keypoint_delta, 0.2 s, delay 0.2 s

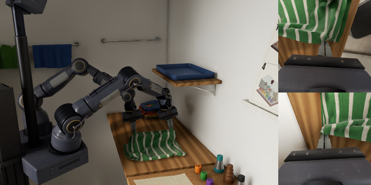R 186 630 1447, 24 97 6, -94 25 -21, 2. L -36 631 1407, 12 99 3, -97 13 -21, 2. Base. Camera 729, 0 27 96, 100 1 0

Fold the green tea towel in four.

R497495494503499499511497501 L500494494508499501499500499 B500500500
